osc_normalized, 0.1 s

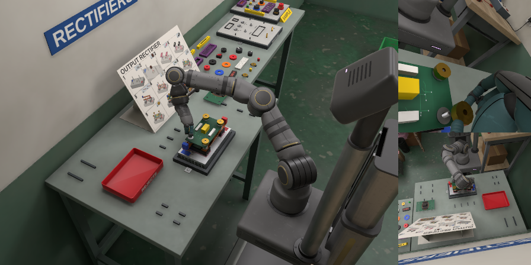R 471 8 122, 0 0 -100, -71 70 0, 12, tips 15 22 91, 14 55 92, 6 38 52. Base. Camera -10 775 1032, 35 -61 -71, -87 -49 0

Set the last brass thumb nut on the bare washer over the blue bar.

[-0.009, -0.002, -0.013, 0.000, 0.000, 0.000, 1.00, 0.000, 0.000, 0.000, 0.000, 0.000, 0.000, 0.000, 0.000, 0.000, 0.000, 0.000, 0.000]
